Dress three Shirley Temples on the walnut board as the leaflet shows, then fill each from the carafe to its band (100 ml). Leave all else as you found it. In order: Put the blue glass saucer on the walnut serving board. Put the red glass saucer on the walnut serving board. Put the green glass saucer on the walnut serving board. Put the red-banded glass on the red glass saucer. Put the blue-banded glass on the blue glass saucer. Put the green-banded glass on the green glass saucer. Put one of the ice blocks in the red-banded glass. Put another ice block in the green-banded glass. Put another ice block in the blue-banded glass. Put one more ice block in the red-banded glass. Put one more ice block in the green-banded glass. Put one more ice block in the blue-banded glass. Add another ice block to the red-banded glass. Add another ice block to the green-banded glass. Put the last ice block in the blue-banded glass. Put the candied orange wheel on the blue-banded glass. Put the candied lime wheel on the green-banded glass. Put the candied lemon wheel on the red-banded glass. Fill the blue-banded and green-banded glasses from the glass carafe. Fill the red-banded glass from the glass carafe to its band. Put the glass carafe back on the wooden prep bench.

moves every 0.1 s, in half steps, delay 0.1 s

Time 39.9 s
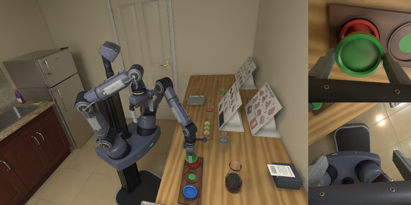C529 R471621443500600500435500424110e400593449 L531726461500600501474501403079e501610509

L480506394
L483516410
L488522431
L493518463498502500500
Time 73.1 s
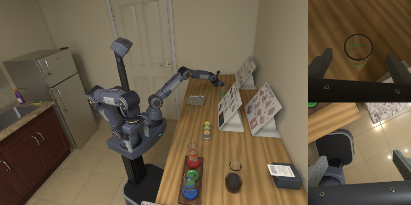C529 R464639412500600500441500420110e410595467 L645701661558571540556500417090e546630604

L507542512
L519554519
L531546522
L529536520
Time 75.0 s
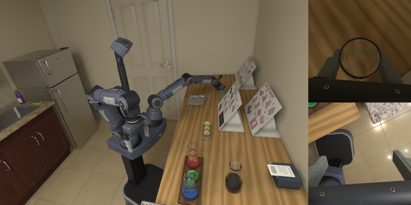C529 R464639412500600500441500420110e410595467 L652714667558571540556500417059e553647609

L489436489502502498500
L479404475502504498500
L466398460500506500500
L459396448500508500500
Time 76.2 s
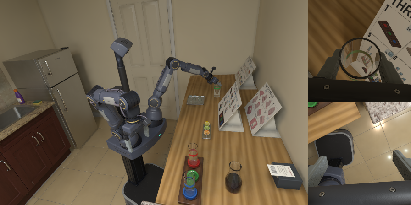C529 R464639412500600500441500420110e410595467 L625680632564571530543500410059e523603593

L430482402498510500500
L432484404500510500500e426470506
L434484402500510500500e424480530
L436484403500510500500
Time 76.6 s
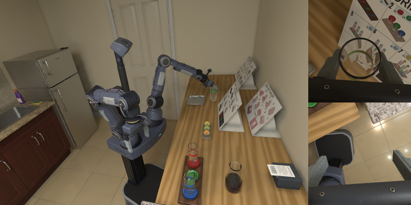C529 R464639412500600500441500420110e410595467 L611677612566571526536501407059e507595591

L436484401498510500500
L436480399500510500500
L436480397500512498500
L438480397500512498500
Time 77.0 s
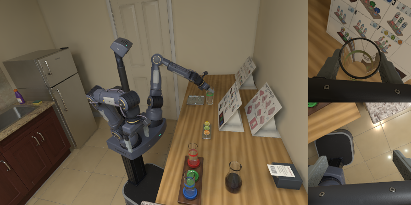C529 R464639412500600500441500420110e410595467 L598673592567571521529501404059e495595603

L436482397500510500500
L438480399500510500500
L438480395500510500500
L440482397500510500500
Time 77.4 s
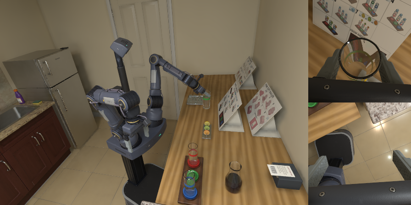C529 R464639412500600500441500420110e410595467 L585670571569571516522500402059e491597610

L442482395500510500500
L444482393500510500500
L446480393500512498500
L448480393500512498500
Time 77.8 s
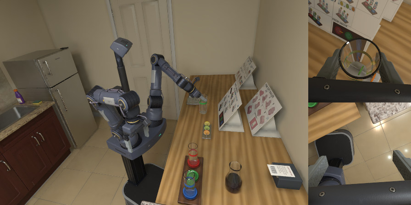C529 R464639412500600500441500420110e410595467 L574667550569571511515501401059e494596606

L448482391498510500500
L450482389500510500500
L450482393500510500500
L450482393500512500500e500488426
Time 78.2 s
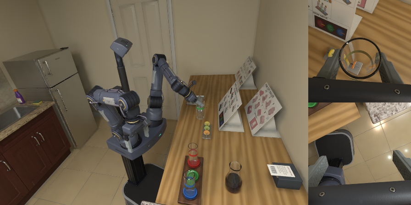C529 R464639412500600500441500420110e410595467 L563663527570571506508501400059e498593594

L450482393498512500500
L452480395498512498500
L454482394500510498500
L454482392500510498500
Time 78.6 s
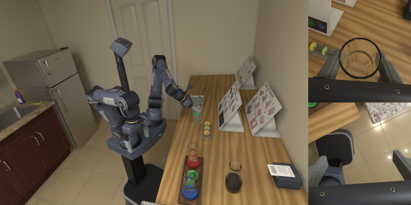C529 R464639412500600500441500420110e410595467 L553660505571571500500500400059e497591579

L456482392500510500500
L458484392498510500500
L460488392500510500500
L458494388500512498500
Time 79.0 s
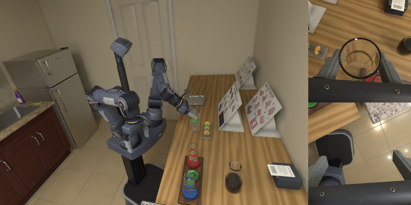C529 R464639412500600500441500420110e410595467 L544657482570571495493500400059e495592562

L460498388498512498500
L462506392498512500500
L464516396498510500500
L469544410500510498500
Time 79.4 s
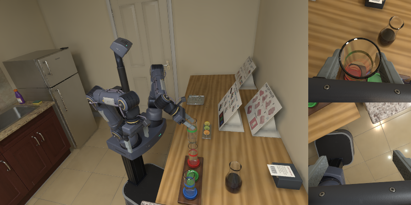C529 R463639412500600500441500420110e409595467 L536658459570571490486500401059e492597543

L474574429500510498500
L481596447500510500500
L486606459498510500500
L490608467498510500500
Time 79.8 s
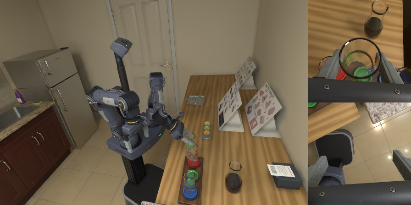C529 R463639412500600500441500420110e409595467 L531674444569571486479500402059e489606528

L488606471500508500500
L491594474500508500500
L491576480500506500500
L495540490
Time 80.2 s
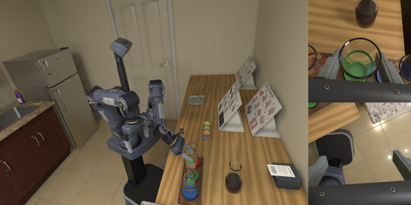C529 R463639412500600500441500420110e409595467 L529696437568571481473500404059e488615517

L498514498
hold
hold
hold
hold
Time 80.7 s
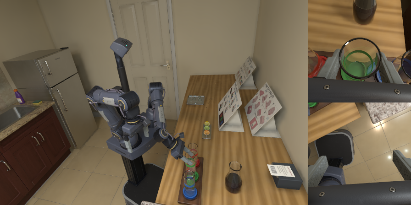C529 R463639412500600500441500420110e409595467 L529700436568571481473500404059e487617514

L500496506
hold
L500496506
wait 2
L502512508
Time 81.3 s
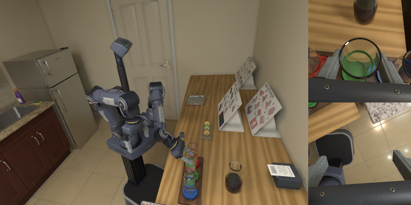C529 R463639412500600500441500420110e409595467 L529699436568571481473500404059e487617515

L503528512
L503532512
L500526506
L500522504
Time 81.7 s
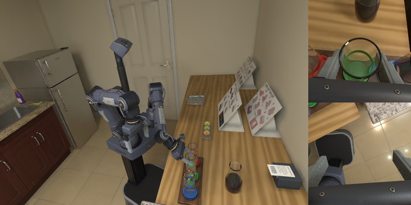C529 R464639412500600500441500420110e409595467 L529704438568571481473500404059e487618514

L500520504500500500522
L500512504
hold
hold
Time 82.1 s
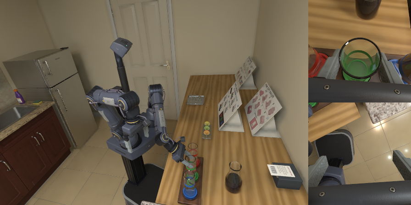C529 R463639412500600500441500420110e409595467 L530709438568571481473500404059e487620512

hold
hold
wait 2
L490470505
L485438511500500500530
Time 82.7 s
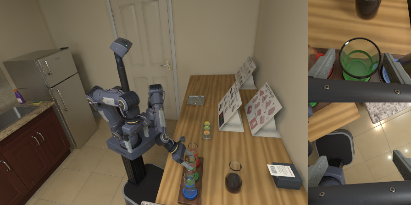C529 R463639412500600500441500420110e409595467 L530708438568571481473500404081e487620512

L490418531498496502500
L505426554496490504500
L525448579494484508500e525448561
L540468596495480510500e534452566
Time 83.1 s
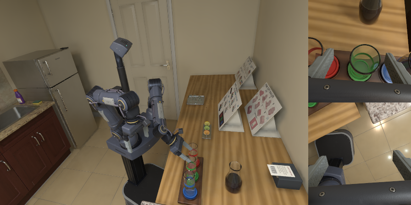C529 R463639412500600500441500420110e409595467 L528695443568572482476499403093e487612520

L548488605495480510500e532458564
L548496607494480508500e528464565
L548500611495478510500
L544500606495476510500
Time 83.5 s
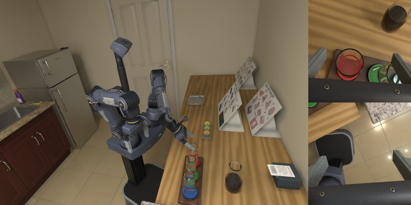C529 R464639412500600500441500420110e410595467 L537691463565575488490493401110e493602535

L546500610495476510500
L544500608493476510500
L544500610493476510500
L540502608495478510500
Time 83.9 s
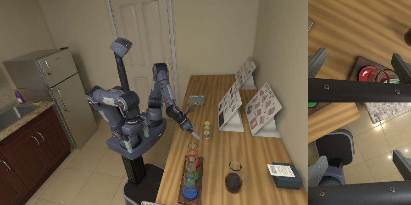C529 R463639412500600500441500420110e410595467 L547691485560580495507488401110e498596549

L540502610495478510500
L538500610495478510500
L536500608495478510500
L536500608495478510500
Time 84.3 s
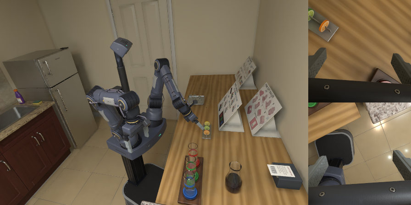C529 R464639412500600500441500420110e410595467 L556692507555584500523485404110e502593564

L536500612493476512500
L534500610493476512500
L534500612495478510500
L530502612494480508500
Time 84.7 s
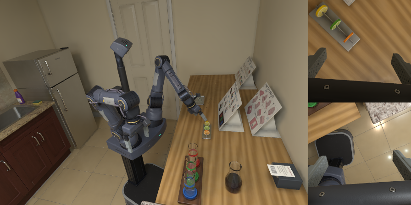C529 R464639412500600500441500420110e410595467 L563692529547588504540483410110e503593580

L528502611494480508500
L526502611495478510500
L524502611495478510500
L523504615495478510500
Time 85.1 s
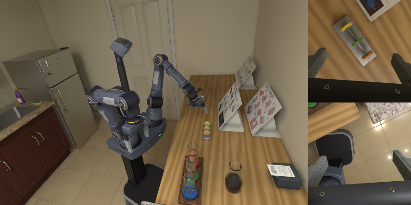C529 R464639412500600500441500420110e410595467 L570693552540591507553483417110e500594592

L521504615495478510500
L518504613495478510500
L518506611495478510500
L516506613495478510500
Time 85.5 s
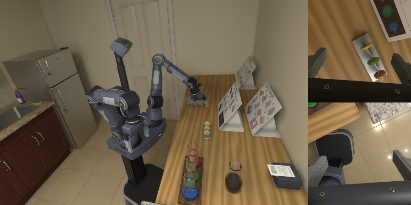C529 R464639412500600500441500420110e410595467 L574694575532595508567484427110e498594599

L514506613494478508500
L512508613494478508500
L511508616495478510500
L509508616495478510500
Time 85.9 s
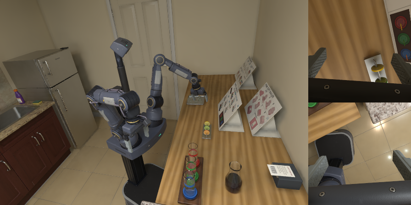C529 R464639412500600500441500420110e410595467 L578695598524597508578486439110e499594598

L508508612495478510500
L508510614495478510500
L506510614495478510500
L504510614494478508500
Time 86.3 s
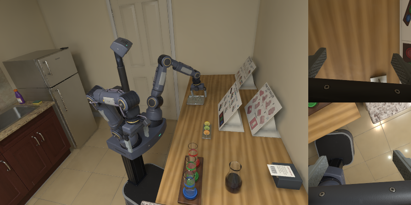C529 R464639412500600500441500420110e410595467 L580697621515599507588490453110e510597593

L504510612494478508500
L503510614493478510500
L502510614493478510500
L502510610494480508500
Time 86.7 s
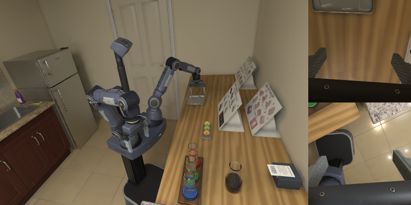C529 R464639412500600500441500420110e410595467 L582700644507600503595495468110e526606595

L501508592496482508500
L500506572496486506500
L498504542
L499500514500498500500
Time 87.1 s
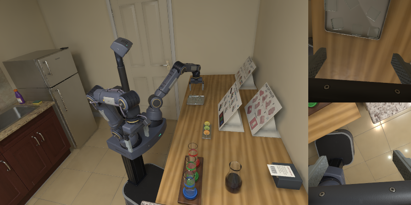C529 R464639412500600500441500420110e410595467 L583702663500600500598500480110e537619604

hold
hold
L496498500
hold
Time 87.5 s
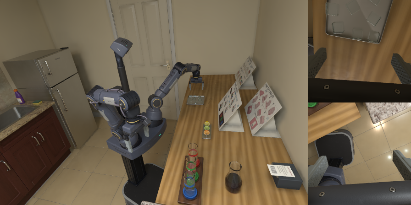C529 R464639412500600500441500420110e410595467 L583702665500600500598500481110e538620606

L496498500
L494498498
hold
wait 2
L478518503508496500460
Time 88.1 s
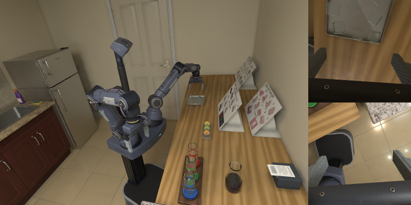C529 R464639412500600500441500420110e410595467 L582702665500600500598500481110e537620605

L460538506516492497460
L442558507522488497460
L436568510524486497500
L442566509520488497500
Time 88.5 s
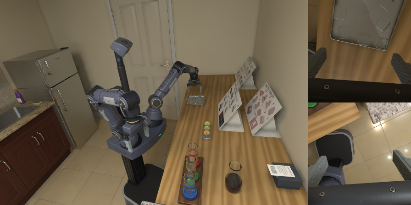C529 R464639412500600500441500420110e410595467 L576709666501600509599500486110e536616603

L456550508516492497460
L476526503510496499460
L490510501504498500470
hold
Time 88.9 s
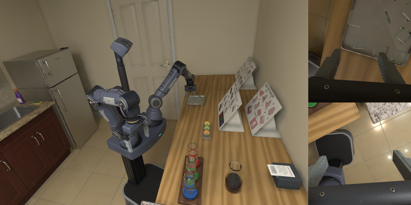C529 R464639412500600500441500420110e410595467 L567720668502598520600500493056e536616600

hold
hold
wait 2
L500498500
hold
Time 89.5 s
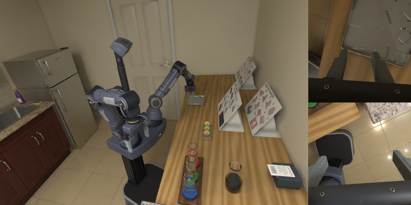C529 R464639412500600500441500420110e410595467 L567720668502598521600500493040e536616600

hold
hold
L496524504500496500500
L497548510500492500500
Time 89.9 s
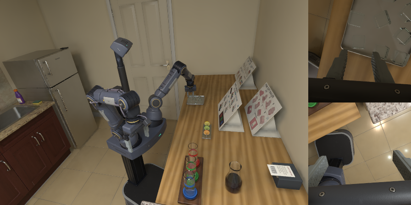C529 R464639412500600500441500420110e410595467 L567721668502598521600500493040e536616600

L499564514500490500500
L499564514500490500500
L497554512
L496538508
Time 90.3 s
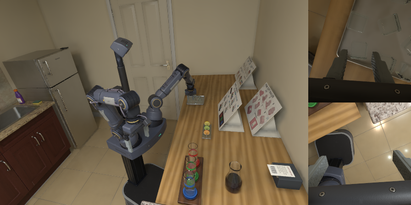C529 R464639412500600500441500420110e410595467 L567734670500598520600500500040e542624604

L498520506
hold
L498498500
L498498498500500500486
hold
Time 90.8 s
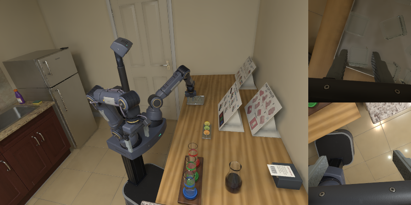C529 R464639412500600500441500420110e410595467 L567738671500598521600500500040e544628606

L498498500
hold
hold
hold
L496468500
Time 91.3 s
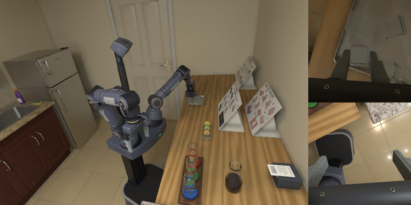C529 R464639412500600500441500420110e410595467 L568738671500598521600500500031e544628606

L496440494500502500500
L492430468500508498500
L488444435500516500500
L485456407500524500500e457434442
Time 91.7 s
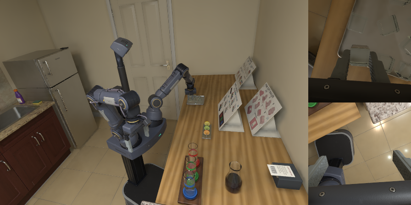C529 R464639412500600500441500420110e410595467 L567729669500598521600500498031e540621603

L484464393500528500500e451436443
L481468385500530500500
L482470387500528500500
L482472387498528500500
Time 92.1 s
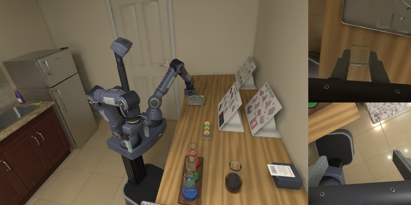C529 R464639412500600500441500420110e410595467 L564721648505598521598500479031e529607591

L481472385498530502500
L482472387500530502500
L481472385500530500500e420464495
L481474383498530500500e413470527
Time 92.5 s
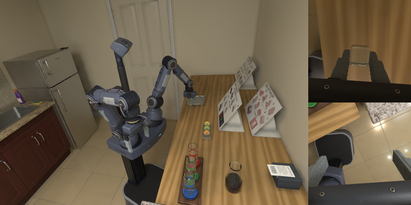C529 R464639412500600500441500420110e410595467 L560715625508598519591500459031e515597584

L481474385498530500500e417482563
L483476385500530500500e433498590
L483476385500530500500
L483474385500530500500
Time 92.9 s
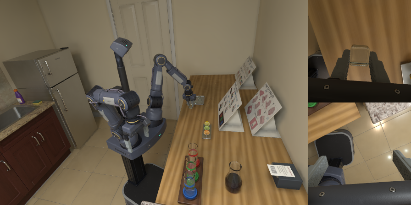C529 R464639412500600500441500420110e410595467 L556710601512598517581500441031e498593595

L483474385500530500500
L481476383500528500500
L479478383498526500500
L481480385498528500500
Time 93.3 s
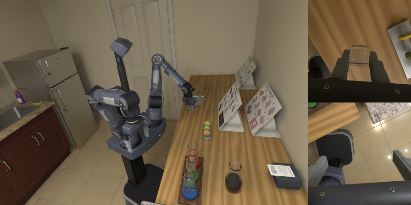C529 R464639412500600500441500420110e410595467 L553705577516598515566500425031e496594600

L481480383498532500500
L481480383498532502500
L481480385498530502500
L483480383498530500500
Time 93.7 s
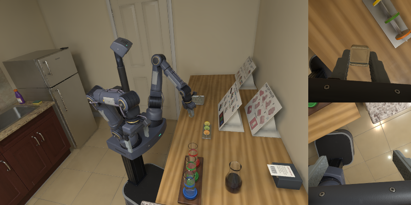C529 R464639412500600500441500420110e410595467 L549701553518598511549500413031e497592588

L483480383498530500500
L481478383498530500500
L481480383498530500500
L481480385500530500500
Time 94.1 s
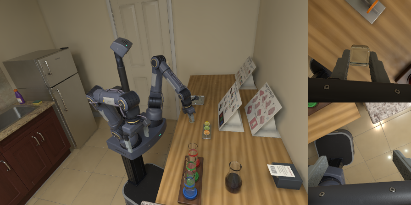C529 R464639412500600500441500420110e410595467 L546697529520598507530500405031e496591573

L483480383500530500500
L481480385498530500500
L481480383498530500500
L481480385498532500500
